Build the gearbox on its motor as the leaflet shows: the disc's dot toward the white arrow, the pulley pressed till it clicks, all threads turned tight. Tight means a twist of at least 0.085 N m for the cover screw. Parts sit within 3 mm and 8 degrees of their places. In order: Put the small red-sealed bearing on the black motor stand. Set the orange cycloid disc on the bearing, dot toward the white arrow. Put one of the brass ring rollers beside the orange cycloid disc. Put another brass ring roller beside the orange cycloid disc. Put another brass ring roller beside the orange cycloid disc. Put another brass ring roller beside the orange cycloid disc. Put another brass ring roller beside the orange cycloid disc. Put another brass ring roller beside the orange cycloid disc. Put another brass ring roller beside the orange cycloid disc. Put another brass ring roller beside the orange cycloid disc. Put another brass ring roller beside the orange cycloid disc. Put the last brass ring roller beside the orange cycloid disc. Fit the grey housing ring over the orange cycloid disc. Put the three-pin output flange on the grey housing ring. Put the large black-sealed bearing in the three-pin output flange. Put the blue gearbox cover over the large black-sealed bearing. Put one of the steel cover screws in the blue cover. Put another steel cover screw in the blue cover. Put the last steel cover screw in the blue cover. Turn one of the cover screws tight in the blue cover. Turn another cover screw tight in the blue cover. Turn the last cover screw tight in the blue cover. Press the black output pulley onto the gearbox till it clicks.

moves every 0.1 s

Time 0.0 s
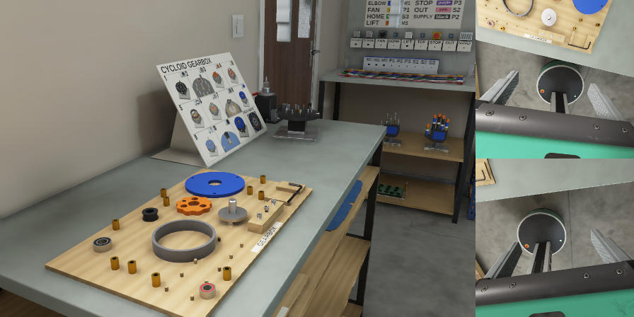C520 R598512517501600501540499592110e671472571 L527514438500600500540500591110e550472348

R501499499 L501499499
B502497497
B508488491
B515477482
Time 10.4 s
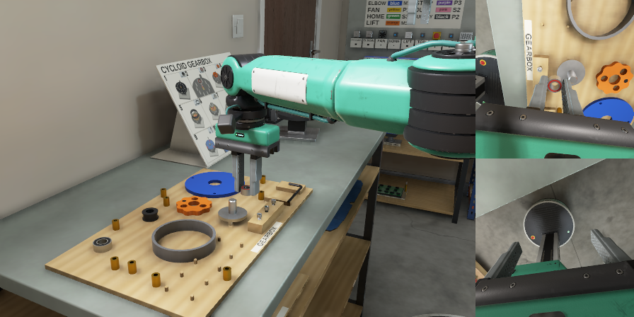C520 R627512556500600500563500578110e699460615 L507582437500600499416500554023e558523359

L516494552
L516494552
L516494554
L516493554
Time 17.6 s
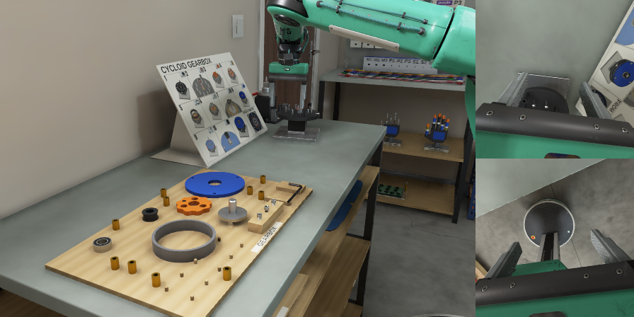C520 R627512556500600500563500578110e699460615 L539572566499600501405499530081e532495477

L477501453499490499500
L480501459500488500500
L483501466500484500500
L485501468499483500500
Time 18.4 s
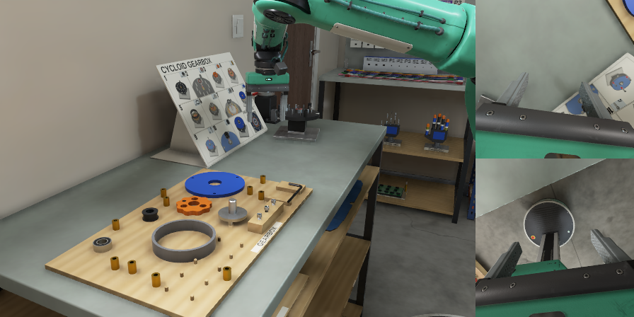C520 R627512556500600500563500578110e699460615 L520574531500600500401500485081e524493443

L477502452500485500500
L476502452500485500500
L477502453499484500500e503503459
L477503453499484500500e504505462
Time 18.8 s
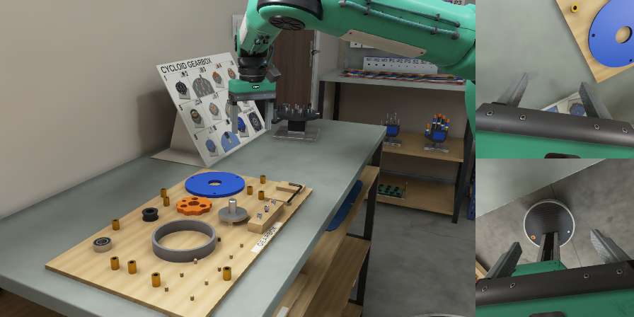C520 R627512556500600500563500578110e699460615 L510575511500600500408500462081e524495424

L477502453500485500500e506506461
L476503452500485500500e507509461
L477502452499484500500e507518462
L477502452499484500500
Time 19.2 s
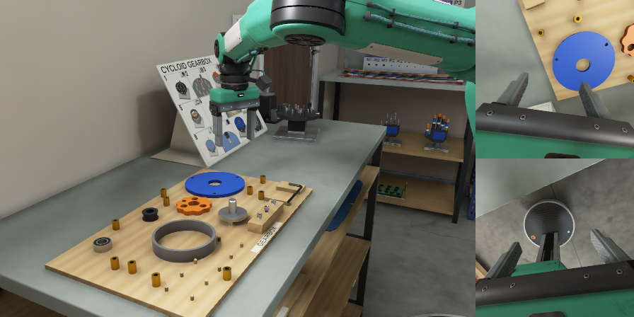C520 R627512556500600500563500578110e699460615 L499577490500600500419500441081e527500405

L477503452500485500500
L477502453500485500500
L479502456499485500500
L482501464499484501500
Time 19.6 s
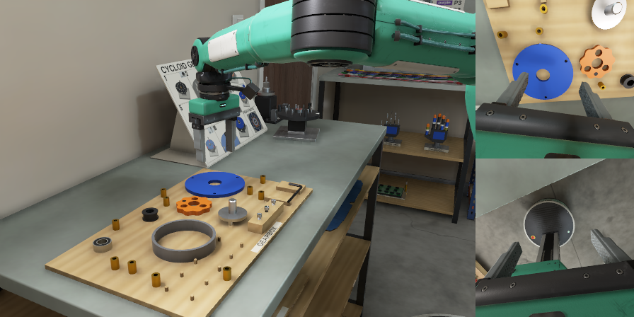C520 R627512556500600500563500578110e699460615 L489578470500600500435501424081e532506391

L488501475499483501500
L491501482499485500500
L492501483500489500500
L491502480500493500500
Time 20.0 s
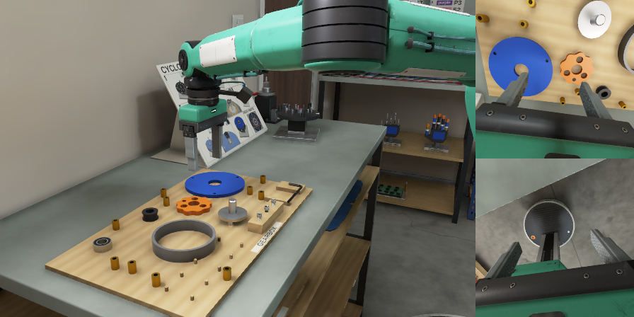C520 R627512556500600500563500578110e699460615 L484579462500600500451500413081e535508385

L489505476
L489509475
L491513478
L494514485
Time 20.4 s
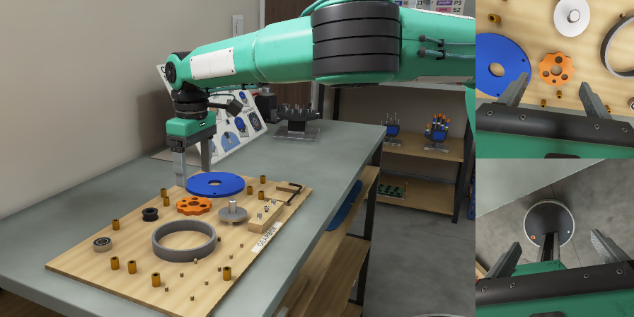C520 R627512556500600500563500578110e699460615 L479584452500600500452500412081e537511381

L498511493
L500506498
hold
L501499501
hold
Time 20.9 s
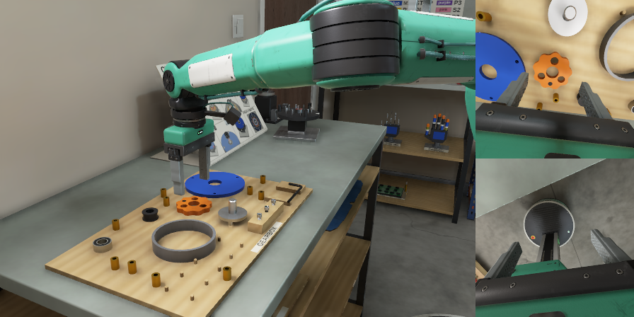C520 R627512556500600500563500578110e699460615 L478587451500600500452500412081e537512381

hold
L502502500
L502506501
L503513501
L503519502
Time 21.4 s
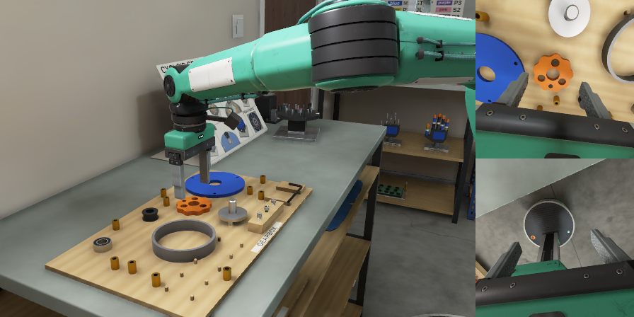C520 R627512556500600500563500578110e699460615 L479590451500600500452500412081e537513381

L503520502500501501500
L502517502
L502512501
L502507500
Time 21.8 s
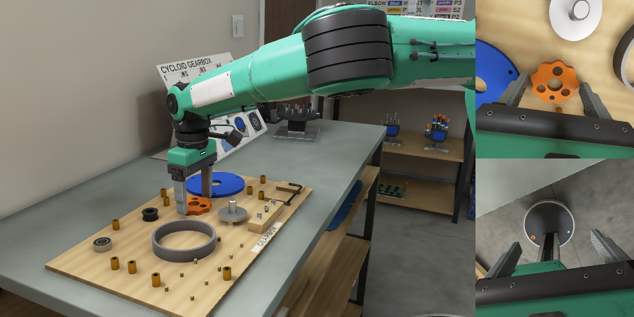C520 R627512556500600500563500578110e699460615 L479598452500600500451500413081e536514383

hold
L501499500
L501498500500500500460
L501498500500500500460
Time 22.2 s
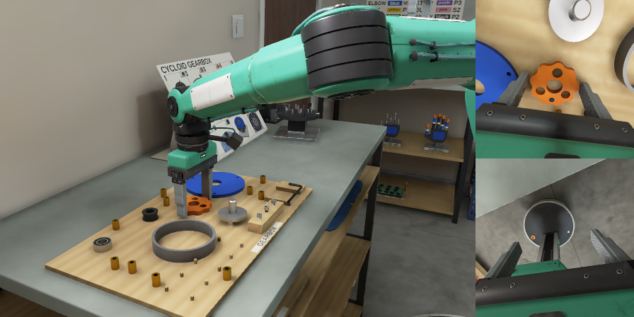C520 R627512556500600500563500578110e699460615 L479599452500600500452500413078e536515383

L501499500500500500460
L501499501500500500490
L502499501500500500490
L502499500500500500490
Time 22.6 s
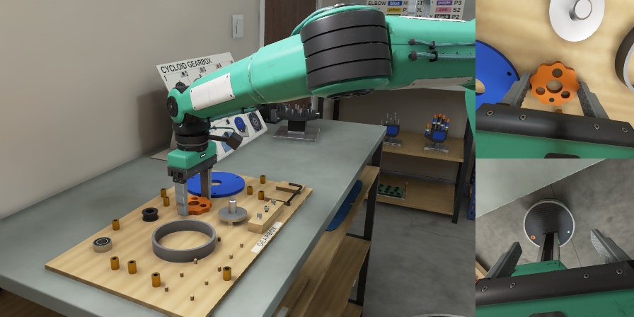C520 R627512556500600500563500578110e699460615 L479599452500600500452500413074e536515383

hold
hold
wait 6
L501490500
L502480500
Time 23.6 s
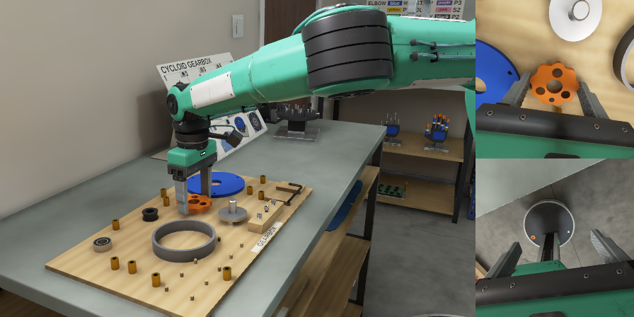C520 R627512556500600500563500578110e699460615 L479597452500600500452500413074e536514383

L503475504
L506477509
L512480522500502500500
L518483534500506500500
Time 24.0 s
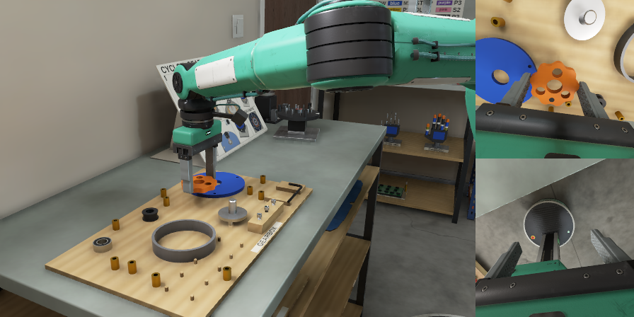C520 R627512556500600500563500578110e699460615 L483588458500600500450500414074e536513383

L517489533500517500500e490491518
L515493528500528500500
L518494532500531500500
L523493541500530500500
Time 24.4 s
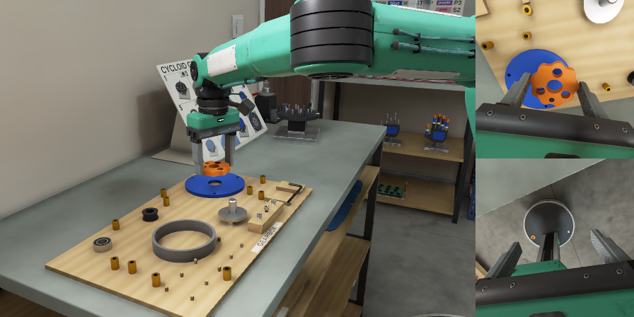C520 R627512556500600500563500578110e699460615 L490585473500600500420500440074e532510390

L524492546500528500500
L525491547501527500500e487489533
L526492547501528499500
L526491547500528500500
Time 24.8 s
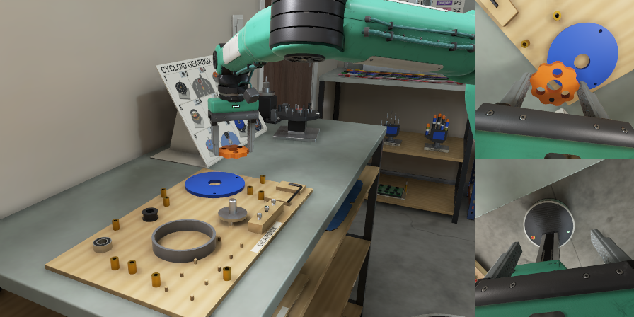C520 R627512556500600500563500578110e699460615 L501582493500600500402500478074e527506404

L525492547500527500500
L525492548501527500500
L525492548501528500500e492494545
L525492547500528500500e494493546
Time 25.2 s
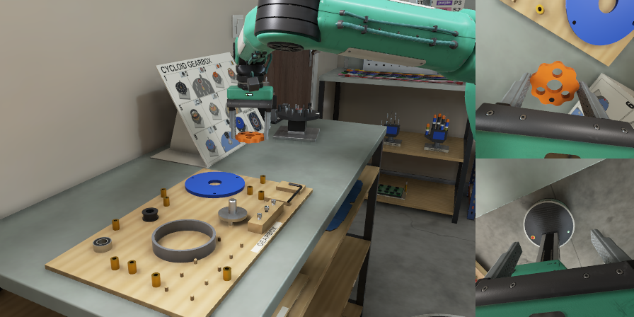C520 R627512556500600500563500578110e699459615 L511579514500600500402500520074e523503421

L525491547500528500500e496495546
L526492547501527500500e498498546
L525492547501527500500e501496548
L525492547500528500500e503497548
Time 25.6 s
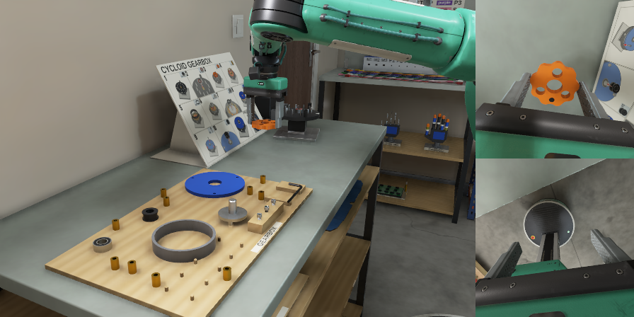C520 R627512556500600500563500578110e699460615 L522576534500600500419500558074e522501441

L525491547500528500500
L524492545501528500500
L521494539501531500500
L518494533501533500500
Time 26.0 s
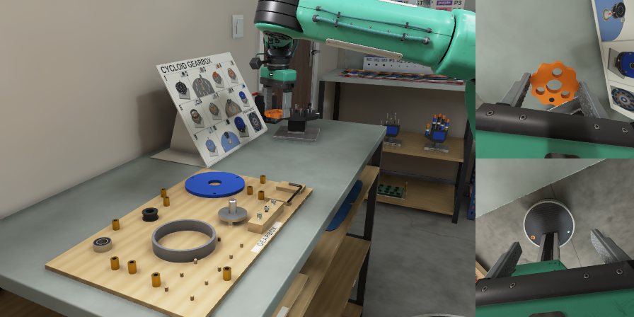C520 R627512557500600500563500578110e699460615 L531573553500600500452500588074e524501459

L518494533500530500500
L520495537500525500500
L523495542500520500500e517501545
L524494546501518500500
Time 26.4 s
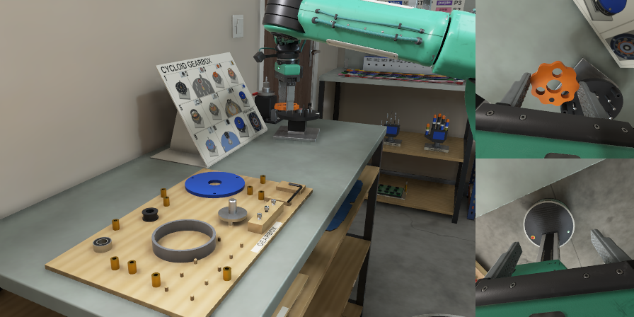C520 R627512556500600500563500578110e699460615 L540571570500600499486501599074e529502476

L525495546501520501500
L523497543501522501500
L520499536501523500500
L516500529501522500500
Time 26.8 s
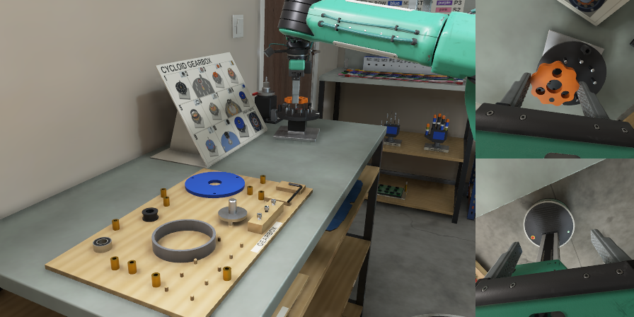C520 R627512557500600500563500578110e699460615 L550571588500600500520500598074e539505494

L512504523500514500500
L510508517
L506509510
L502507503
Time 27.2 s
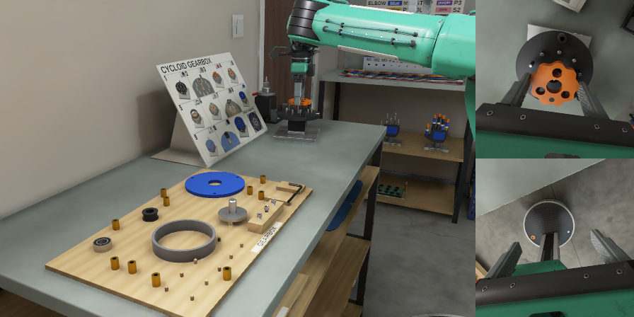C520 R627512557500600500563500578110e699460615 L553574595500600499527500596074e545508502

L500503499501500500500
hold
hold
L501499498
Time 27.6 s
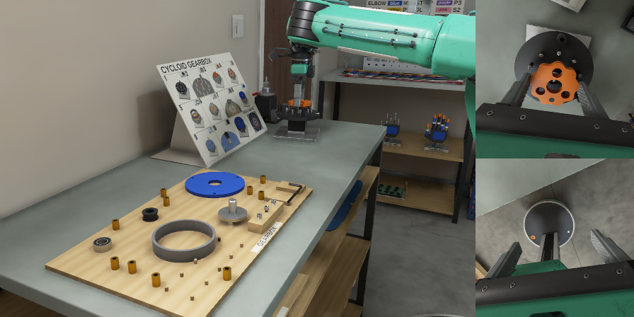C520 R627512557500600500563500578110e699460615 L553575595500600500528500596074e545509502

hold
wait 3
L500499498
L499499497
hold
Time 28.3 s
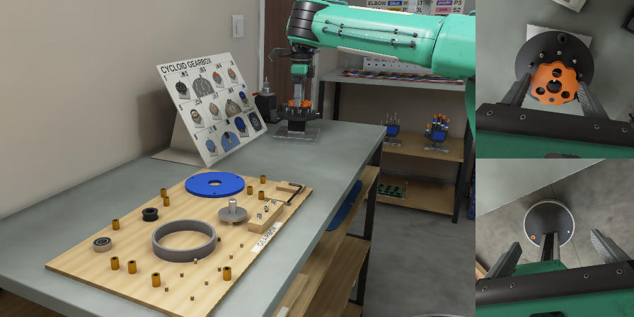C520 R627512557500600500563500578110e699460615 L553575595500600500528500596074e544509502

hold
hold
L500500499
L500502499
L500503499
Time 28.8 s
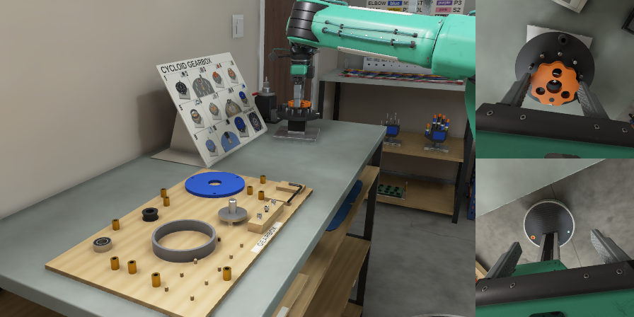C520 R627512557500600500563500578110e699460615 L553576595500600500527500596074e544509502

L500504499
L500504498
L500504498
L500504498
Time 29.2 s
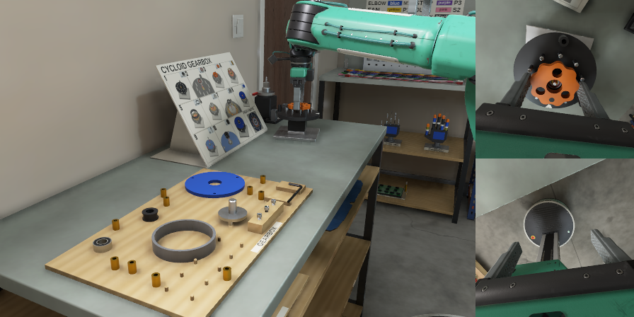C520 R627512557500600500563500578110e699460615 L553578595500600500528500596074e544511502

L500504499
L501504499
L500505499
L500505498
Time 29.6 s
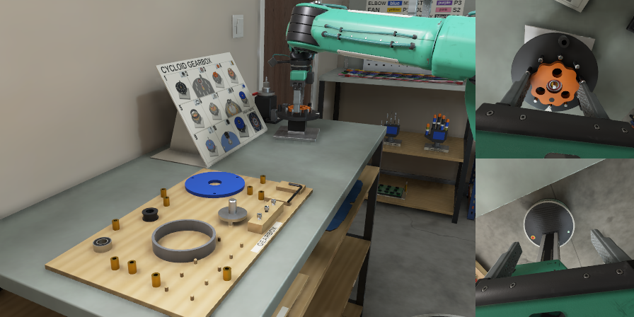C520 R627512557500600500563500578110e699460615 L553580595500600500528500596074e544512502

L500504498
L500502498
hold
hold
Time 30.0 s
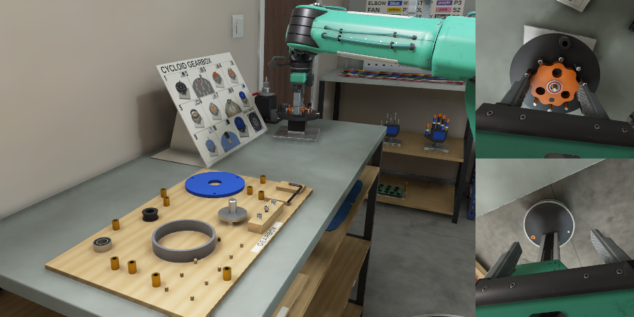C520 R627512557500600500563500578110e699460615 L553582595500600500528500596074e544513502

L500499499500500500510
L500499499500500500508
hold
hold
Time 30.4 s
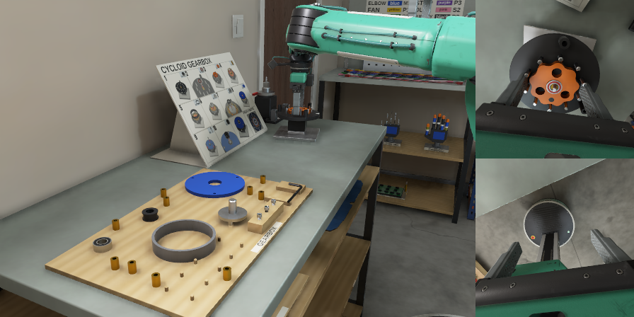C520 R627512557500600500563500578110e699460615 L553582595500600500528500596082e544513502

L500493498
L500481498
L499474493
L496478484
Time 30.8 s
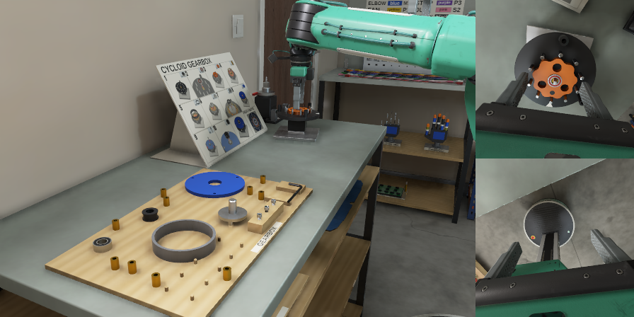C520 R627512557500600500563500578110e699460615 L552575594500600500528500596082e543509501

L491486472500499500460
L487492459500498500460e477489466
L484496451500497500460e475490459
L483499448500497500462e476493456
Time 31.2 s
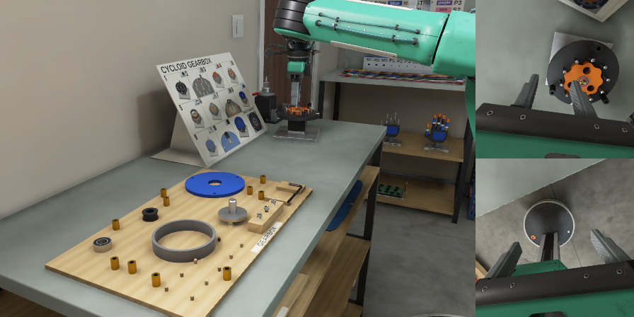C520 R627512557500600500563500578110e699459615 L547571578499600501525500597042e534504486

L484502448
L485503448499498499500
L484505448499497499500
L484506449499497500500
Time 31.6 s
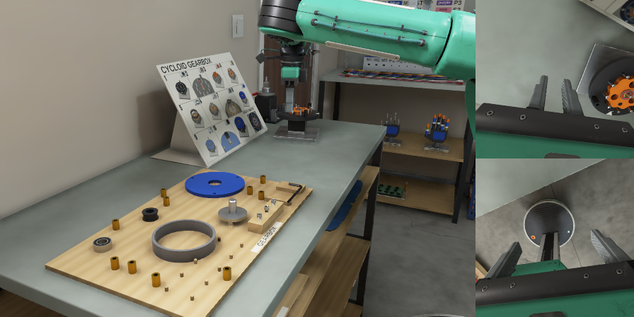C520 R627512557500600500563500578110e699460615 L540573556500600500521500598023e525503465

L484507449499497500500
L485507450500496499500e491503452
L485507450500497499500e494503453
L484507450499497500500e497502454
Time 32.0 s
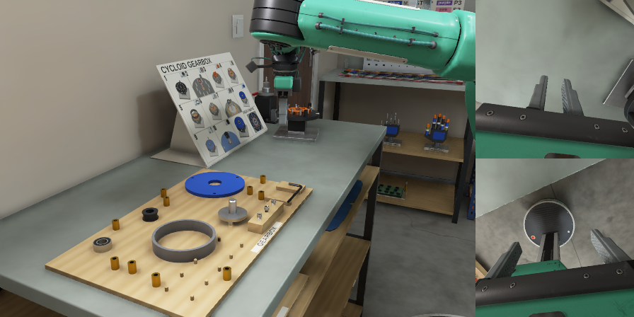C520 R627512556500600500563500578110e699459615 L533576535500600501517499599023e521504443

L484507450499497500500
L485507451500497500500
L485508450500497500500
L485508450499497500500
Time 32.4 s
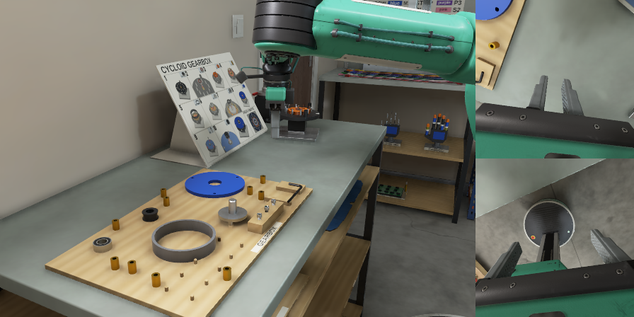C520 R627512556500600500563500578110e699460615 L525580513500600501512499599023e522507421

L487508454499497500500
L488508459500496500500e509506464
L490508465e509504471
L491509470
